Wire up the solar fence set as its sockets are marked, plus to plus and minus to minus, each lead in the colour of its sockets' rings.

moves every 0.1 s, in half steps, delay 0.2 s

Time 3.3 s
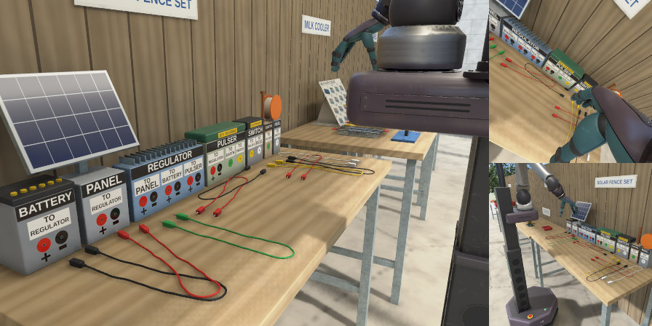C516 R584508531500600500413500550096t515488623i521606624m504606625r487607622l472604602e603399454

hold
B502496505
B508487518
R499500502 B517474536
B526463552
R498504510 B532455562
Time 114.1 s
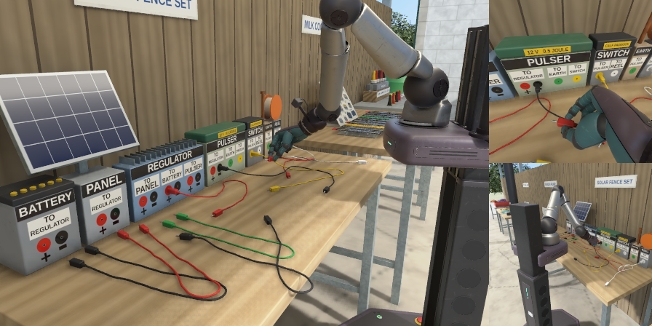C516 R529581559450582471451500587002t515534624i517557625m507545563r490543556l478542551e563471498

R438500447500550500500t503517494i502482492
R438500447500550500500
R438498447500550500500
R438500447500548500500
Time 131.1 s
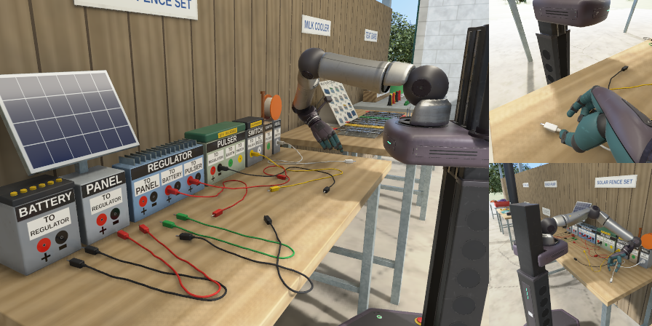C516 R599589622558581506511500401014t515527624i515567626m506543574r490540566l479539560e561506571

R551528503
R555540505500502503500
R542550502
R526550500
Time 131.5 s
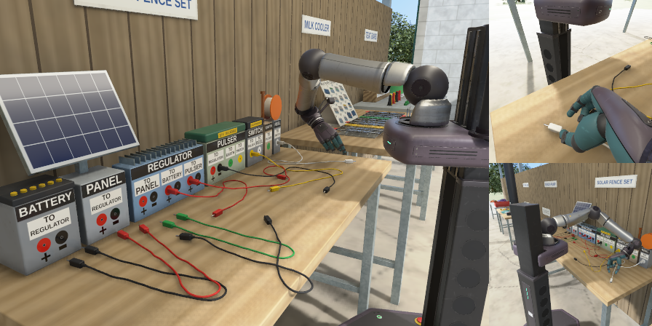C516 R602591622558581506510500400014t515527624i515567626m506543574r490540566l479539560e562507572

R509540498
R504524499
hold
hold
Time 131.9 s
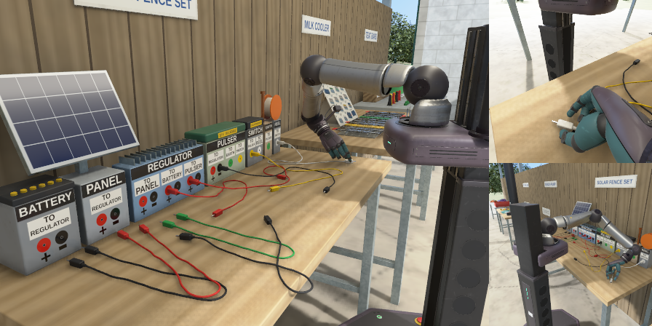C516 R608600623557582505509500400014t515527624i515567626m506543574r490540566l479539560e564512575

R502500499
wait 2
Rt500505500i500494500
hold
Rt500505500i500493500
Rt499504500i500493500
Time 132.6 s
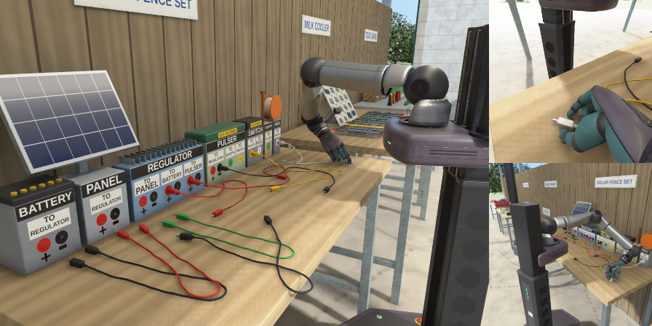C516 R608601623557582505509500400013t515527624i515567626m506543574r490540566l479539560e564513576

Rt499504500i500493500
Rt500505500i501494500
Rt500507498i501491497m500500499
Rt501514495i503484493m501500497r500500497l500500498
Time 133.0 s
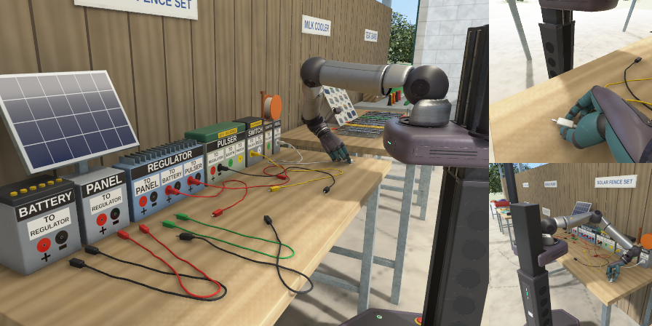C516 R608601623557582505509500400004t515532625i516559627m506543574r490540566l479539560e564513576

Rt502521492i504479490
Rt501515495i503486495m500500497r500500497l501500497
R500492497t500509497i501492497m500500497r500500497
R500478497m500500497r500500497l501501497
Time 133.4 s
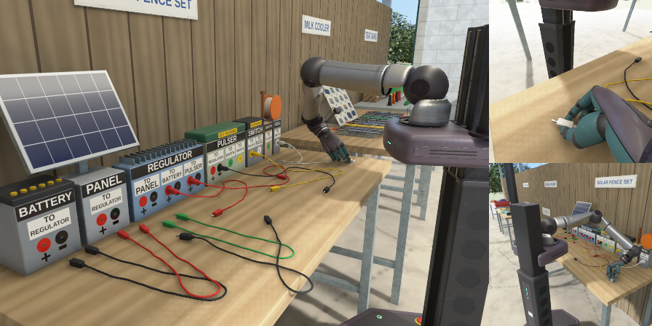C516 R608601623557582505509500400002t516533625i516556626m507544572r490540564l479539558e564513576

R500454497t501509497m500500497r500500497
R499426498m500500497r500500497l500500498
R499416498500510500500m500500497r500501497l500500498
R497422500500524500500
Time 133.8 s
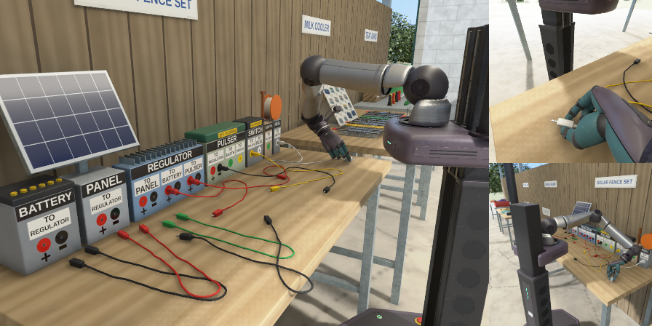C516 R608598623557582505509500400002t515533624i516557626m506544568r491540560l479540555e563511575

R498434501500538500500m500500497r499501498l500501498
R500444503500546500500t502510497i502490496r499501499
R500446503500548500500t502509498i501491497m500501498l500501499
R500448503499548498500r500502499
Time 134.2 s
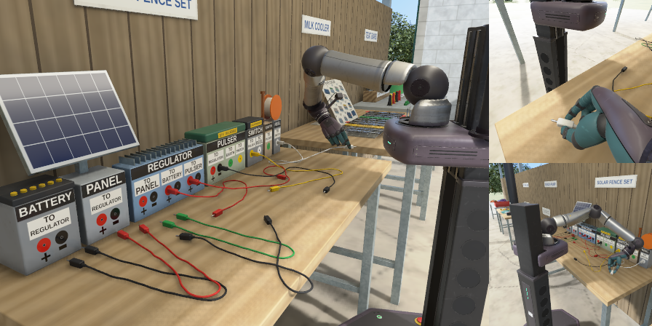C516 R608585623557582499498500400003t515533624i516557626m507544565r490541557l479540552e565503575

R500446503500548500500m500501499l500501499
R500446503500548500500
R501446502500548500500
R500446500500548500500e544464526
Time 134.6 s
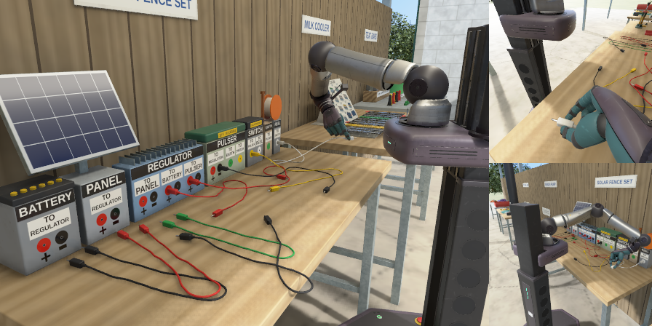C516 R607576623555582483470500405003t516533624i516558626m507545563r490543556l478541551e571500581

R500446500500548500500e558444525
R501446502500548500500e568434525
R503446500500548500500e570432521
R500448500500548500500e564438513
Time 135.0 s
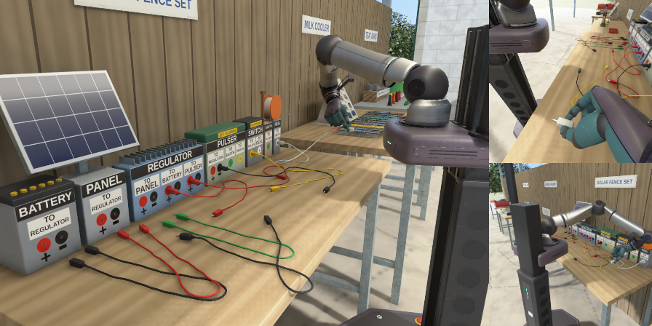C516 R606567623548582468444500417003t516533624i516558626m507545563r490543556l478542551e579494585

R497448500501548502500e555444505
R493448498501548502500e547450501
R490448497500548500500e549446494
R483452498500548500500e555440492
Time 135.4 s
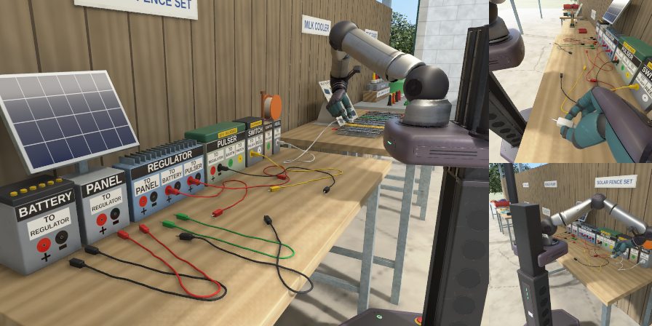C516 R606559623537582456423501436003t516533624i516558626m507545563r490543556l478542551e590483588

R479456499500548500500e560438488
R473460498501548502500e555440482
R468464495501548502500e538448477
R462470494501548502500e520456474
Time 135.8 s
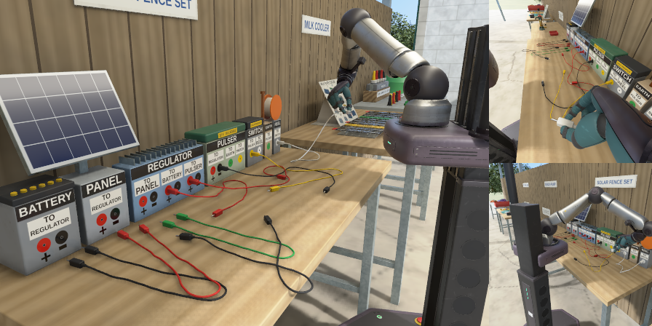C516 R603550623524582447408501460003t516533624i516558626m507545563r490543556l478542551e598473586

R458478495500548500500e506464472
R455486495500548500500
R455492495500548500500
R454494493501548502500
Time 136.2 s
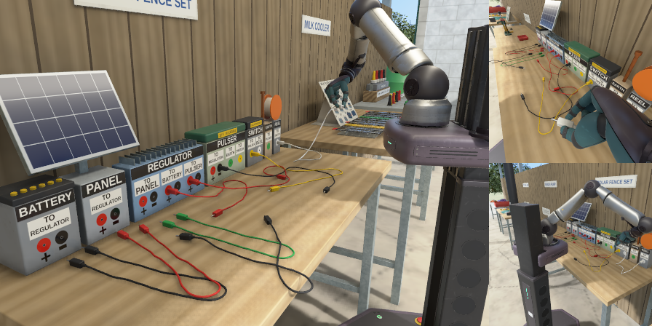C516 R597546622510582443401500484003t516533624i516558626m507545563r490543556l478542551e603465582

R454496493501548502500
R454498493500548500500
R453498492500548500500
R453498492500548500500
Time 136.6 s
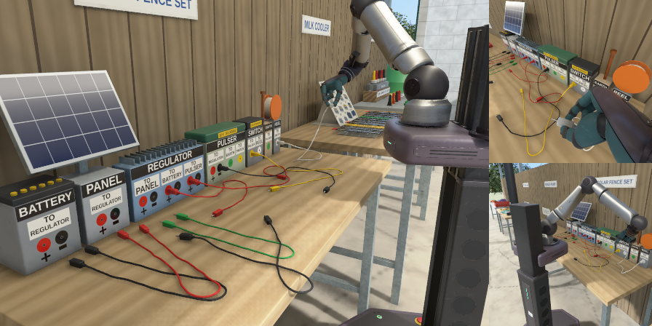C516 R588544622493582443401500512003t516533624i516558626m507545563r490543556l478542551e602459576

R454498490501548502500
R455498492500548500500
R455498492502548499500
R453498492502548499500
